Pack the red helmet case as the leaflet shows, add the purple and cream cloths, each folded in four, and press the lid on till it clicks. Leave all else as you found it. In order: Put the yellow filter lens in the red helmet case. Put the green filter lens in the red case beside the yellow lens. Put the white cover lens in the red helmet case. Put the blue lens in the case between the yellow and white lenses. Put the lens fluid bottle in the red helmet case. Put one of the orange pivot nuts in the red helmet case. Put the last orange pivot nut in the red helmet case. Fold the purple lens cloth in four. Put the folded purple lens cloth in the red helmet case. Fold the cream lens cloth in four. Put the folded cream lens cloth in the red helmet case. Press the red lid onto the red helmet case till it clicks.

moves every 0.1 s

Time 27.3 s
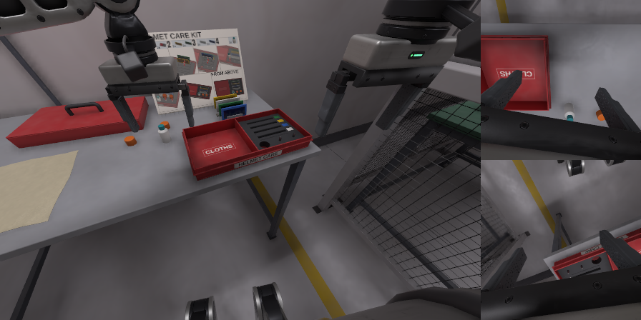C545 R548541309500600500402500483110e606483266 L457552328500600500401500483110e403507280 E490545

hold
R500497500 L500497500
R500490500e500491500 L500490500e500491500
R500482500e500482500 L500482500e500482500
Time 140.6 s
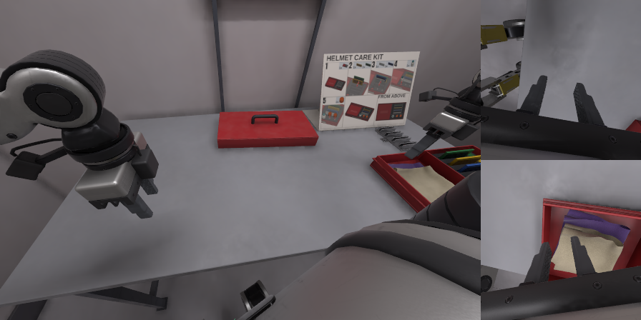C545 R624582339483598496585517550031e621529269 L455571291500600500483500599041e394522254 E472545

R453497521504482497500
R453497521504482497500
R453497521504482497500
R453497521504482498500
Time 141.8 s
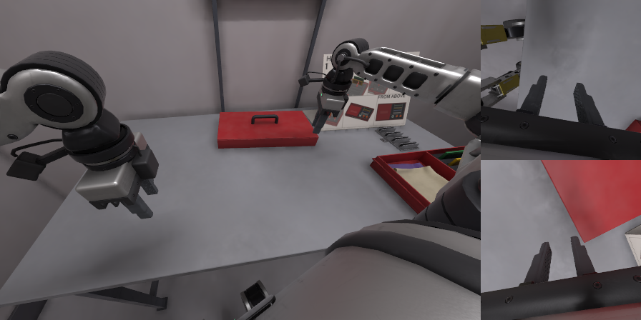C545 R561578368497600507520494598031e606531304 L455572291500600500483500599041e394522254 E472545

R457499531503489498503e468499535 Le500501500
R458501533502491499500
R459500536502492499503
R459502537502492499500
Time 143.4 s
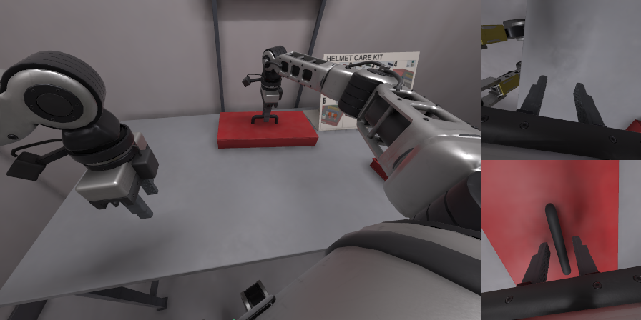C545 R525588399499599513495487599035e564534331 L455572291500600500483500599041e394523254 E472545

R500517502
R500510502
hold
hold
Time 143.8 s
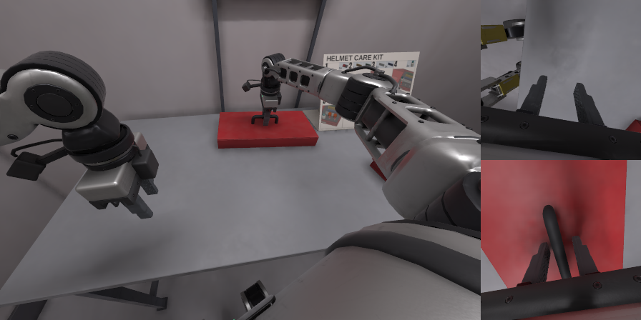C545 R525591400499599513495487599035e563536331 L455572291500600500483500599041e394523254 E472545

R500500499500500500465
R500500500
R500500500
hold
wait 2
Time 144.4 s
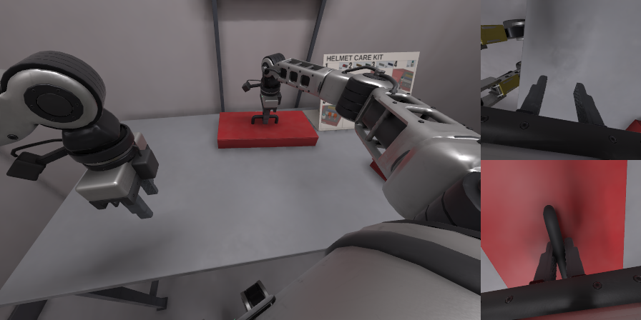C545 R525591400499599513495487599014e563536331 L455572291500600500483500599041e394523254 E472545

R501487494
R502474485
R505472469500498501500
R508478455500497501500
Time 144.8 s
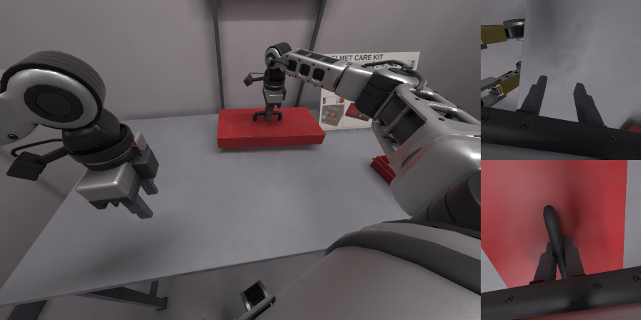C545 R527583390499599513494487599014e572533329 L455572291500600500483500599041e394523254 E472545

R510483448500497500500
R509483447499496500500
R509484447499496500500e534493480
R511484448499497500500e531494477
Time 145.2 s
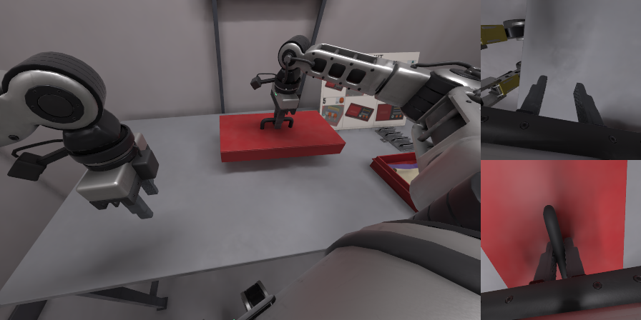C545 R531576367498599513489487598014e589532320 L455572291500600500483500599041e394523254 E472545

R517486454500497500500e530495476
R524489461
R533491470499498500500
R541494478
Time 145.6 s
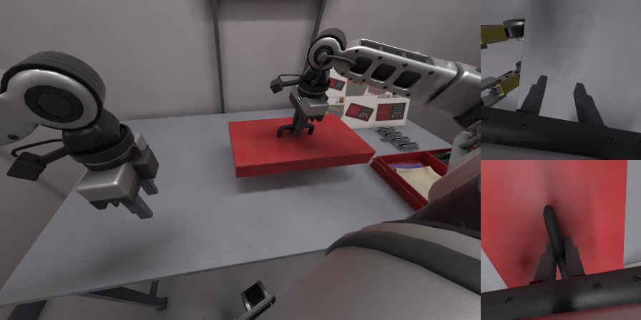C545 R544572351498599513485487598014e603530308 L455572291500600500483500599041e394523254 E472545

R548497485
R549499490
R532499495
hold
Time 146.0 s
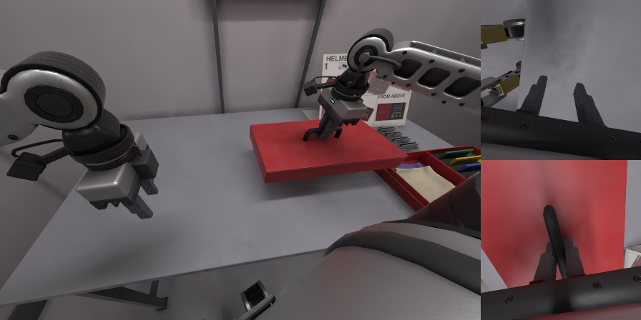C545 R560572347498599512485488598014e613530293 L455572291500600500483500599041e393523254 E472545

R500498501
hold
hold
hold
R522498496501500500500
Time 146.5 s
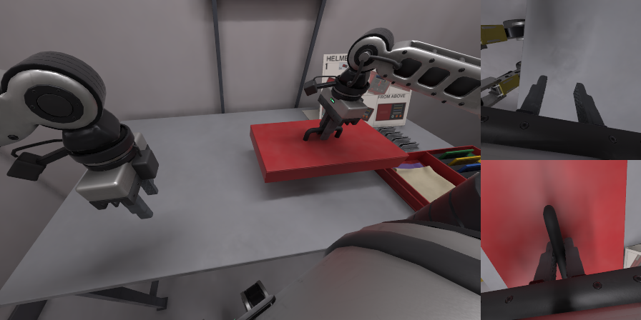C545 R560572347498599512485488598014e613530293 L455572291500600500483500599041e394523254 E472545

R545498492
R554498490501500501500e517503457
R553497491501501500500e513505460
R552497491501501500500e509504463
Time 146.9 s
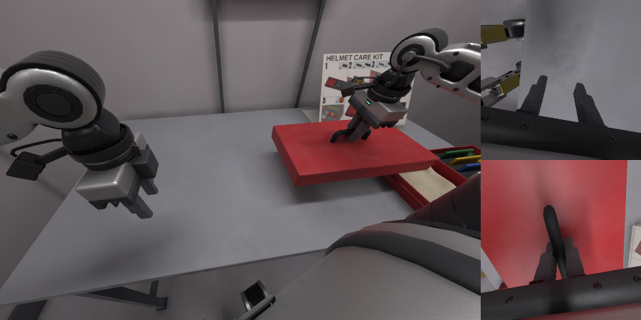C545 R581571344497599514485486598014e620531276 L455572291500600500483500599041e393522254 E472545

R552498490501501500500e505503467
R552498490501501500500e504503470
R552497491502500499500e502503474
R552497492
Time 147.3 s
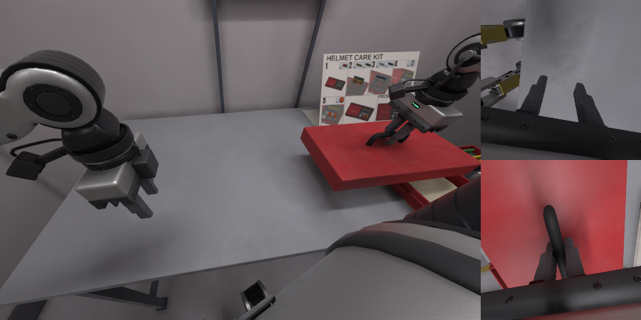C545 R605570340497599516485484597014e622532262 L455572291500600500483500599041e394522254 E472545

R552497491501501500500
R552497491501501500500
R552497491e500501492
R552498491502501500500e500502496
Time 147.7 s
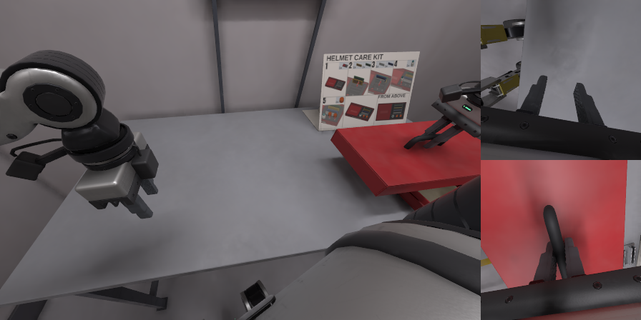C545 R628570336497598517485482597014e622532256 L455571291500600500483500599041e394522254 E472545

R552498491e500500499
R552497491e500499505
R552497492501500499500
R552497492502500499500
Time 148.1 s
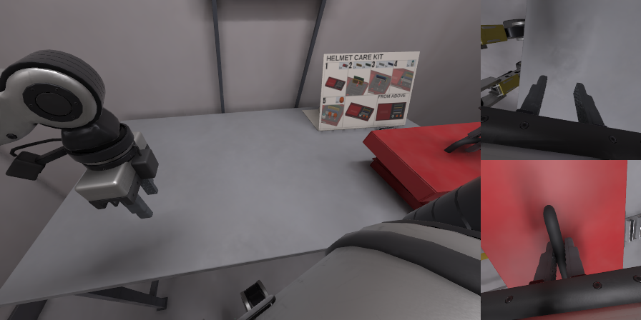C545 R651569332496598519485480597014e622532258 L455572291500600500483500599041e393522254 E472545

R548497492
R529497496
R509498500
hold
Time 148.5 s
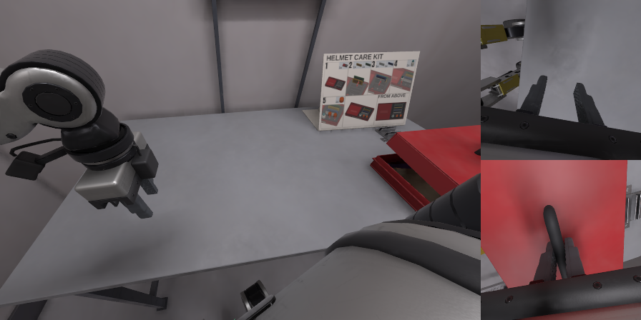C545 R665569329497598521486479597014e622530263 L455571291500600500483500599041e393522254 E472545

hold
hold
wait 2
R498498501
hold
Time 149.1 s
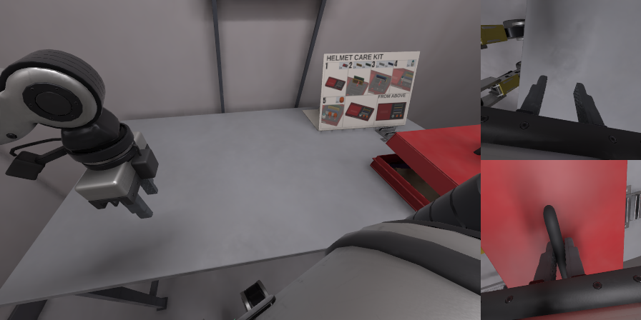C545 R665569330497598521486479597014e622530263 L455571291500600500483500599041e393522254 E472545

hold
hold
R500510499
R501520499
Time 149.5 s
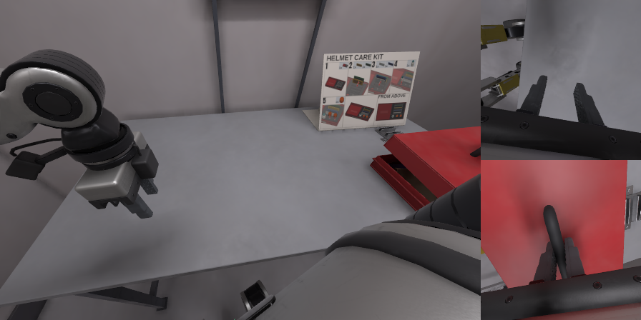C545 R665572329497598520485479597014e622531263 L455571291500600500483500599041e394522254 E472545

R501522500
R500518500
R499511502499499500500
R499505504498499500500
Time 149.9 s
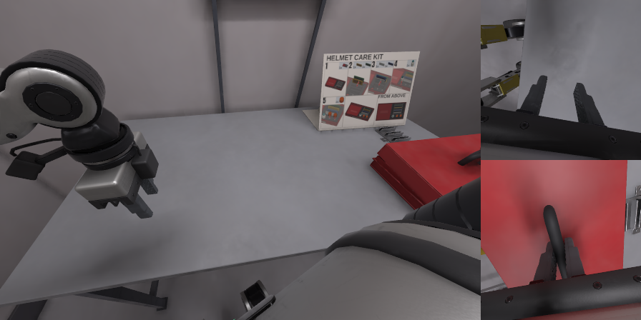C545 R665580330497598520485480597014e622533263 L455571291500600500483500599041e393522254 E472545

R499504505496500500500
R499505503496500499500
R499505502497500499500
R499504501498500500500e500503507
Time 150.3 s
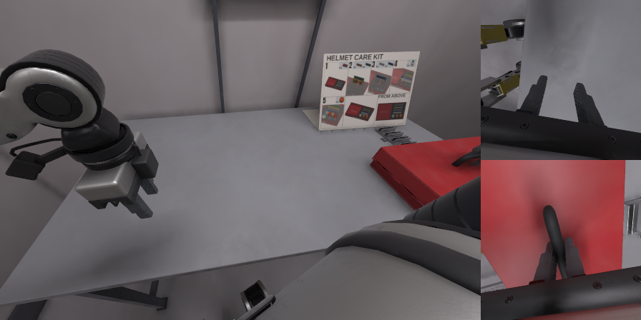C545 R664582332498599514485486598014e621532267 L455571291500600500483500599041e394522254 E472545

R500502500498500500500
hold
hold
hold
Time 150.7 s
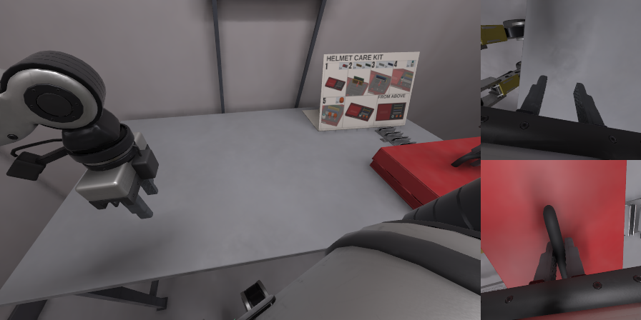C545 R665582332498599513485487598014e621533268 L455572291500600500483500599041e394523254 E472545

hold
hold
R500504500500500500500
R500507500
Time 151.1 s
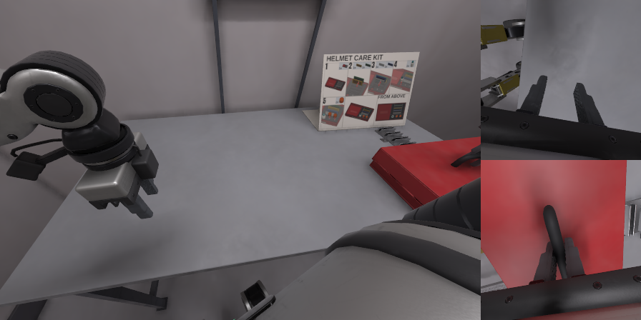C545 R665583332498599513485487598014e621533268 L455572291500600500483500599041e394523254 E472545

R500511500
R500514500
R500517500
R500519500499500501500
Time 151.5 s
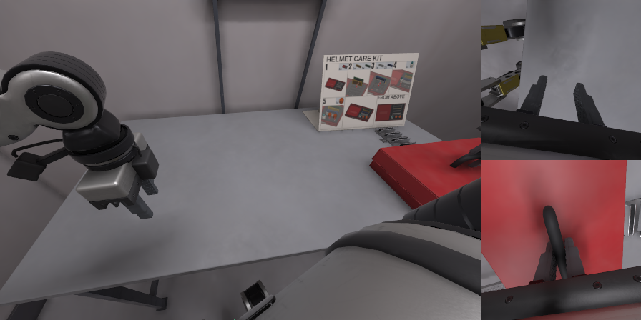C544 R665584332498599515485485598014e622534268 L455572291500600500483500599041e394523255 E472545

R500519500
R500517500
hold
R500517500
R500516500
R500512500
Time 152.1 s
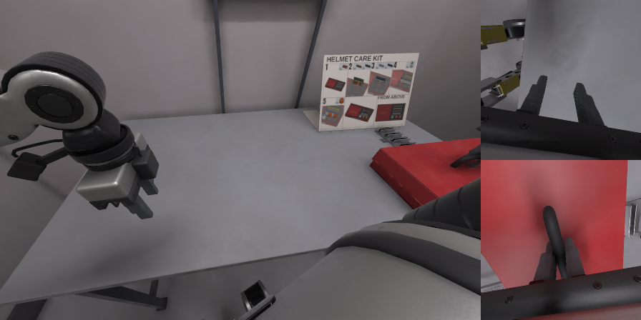C544 R665583332499599514485486598014e622534269 L455572291500600500483500599041e394523255 E472545

R500507500
R500502500500500501500
R499497500
R499496500
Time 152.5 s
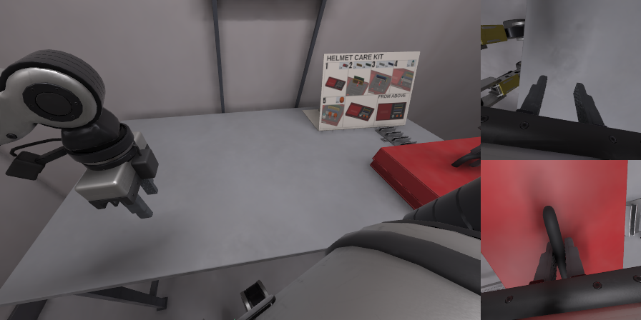C545 R664583331499599514485486598014e621533267 L455571291500600500483500599041e393522254 E472545

hold
hold
R499497500
R499499500501500501510
hold
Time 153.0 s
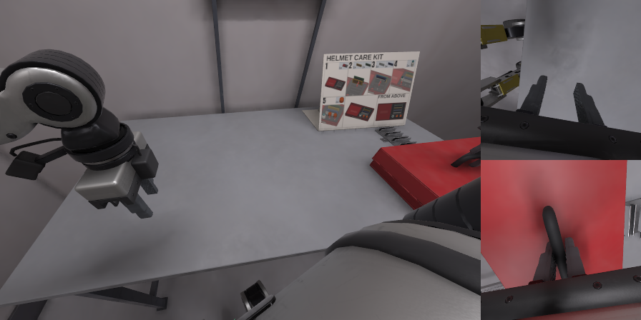C545 R664583332498599514485485598024e621533267 L455571291500600500483500599041e394522254 E472545

R500500499500500500500
hold
R500499500500500500512
R500486498
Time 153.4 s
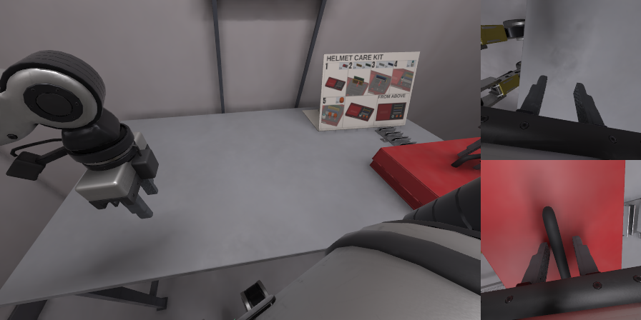C545 R664582332498599514485486598036e621533267 L455572291500600500483500599041e394522254 E472545

R501473496500500500513e500495499
R500466496e501494502
R500465498500500500512
R500465499
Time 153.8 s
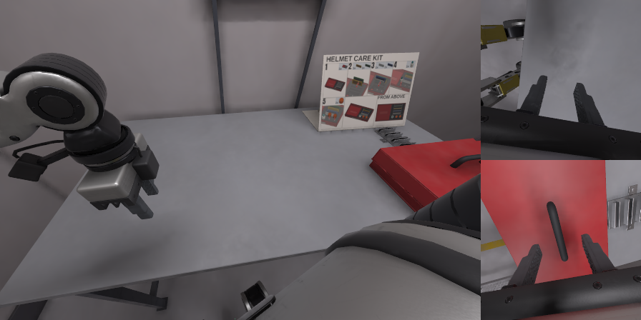C545 R665567330498599514485485598061e621530267 L455572291500600500483500599041e394523254 E472545

R500467499
R500480500
hold
hold
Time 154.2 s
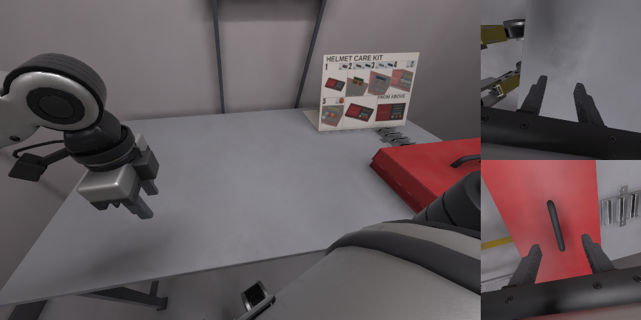C545 R665560330498599514485486598061e621527269 L455572291500600500483500599041e394523254 E472545

R500500500
hold
hold
hold
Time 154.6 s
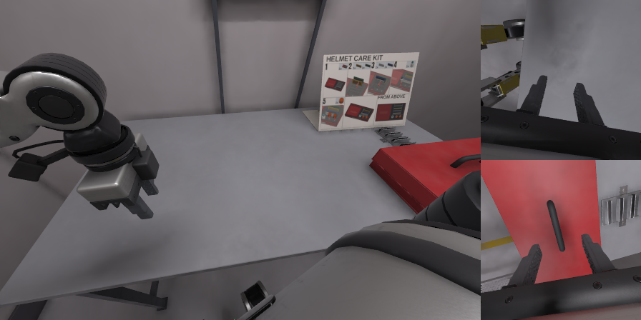C545 R664560330498599514485486598061e621527269 L455572291500600500483500599041e394523254 E472545

hold
hold
hold
hold
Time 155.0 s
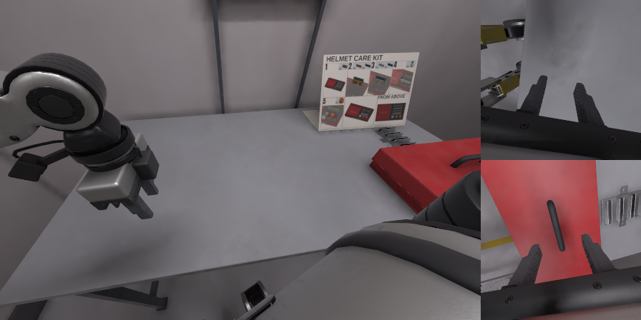C545 R664560330498599514485486598061e621527269 L455572291500600500483500599041e394523254 E472545

hold
hold
hold
hold
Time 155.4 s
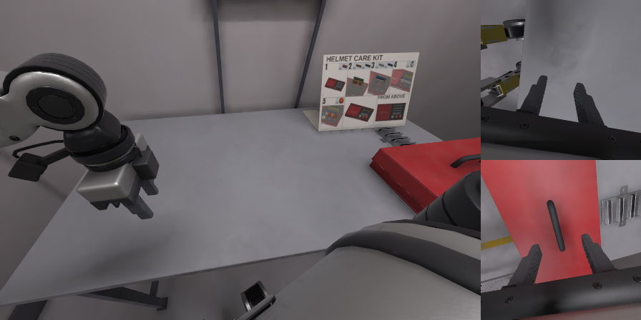C545 R664560330498599514485486598061e621527269 L455572291500600500483500599041e394523254 E472545

done
